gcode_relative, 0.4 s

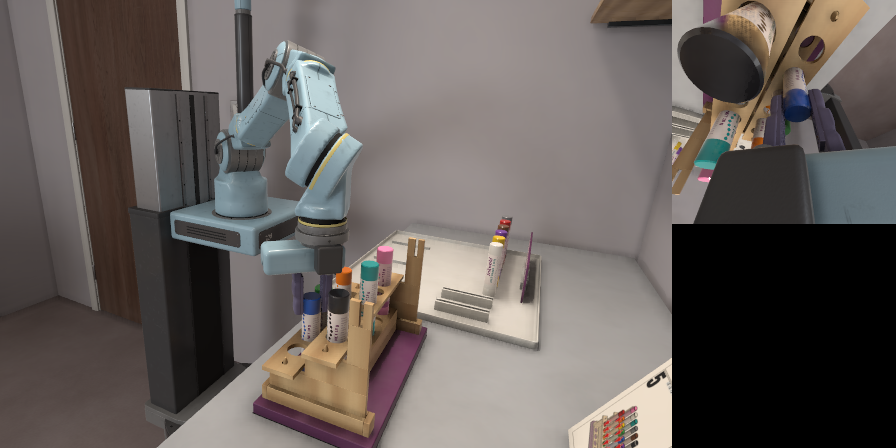R 546 -452 123, 0 0 -100, -75 -66 0, 25. Base. Camera 768 -894 382, -40 87 -28, 90 43 4

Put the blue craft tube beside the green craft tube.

G91 G1 X-0.2 Y0.8 Z-2.6 A0.0 B0.0 C0.0 S0.0
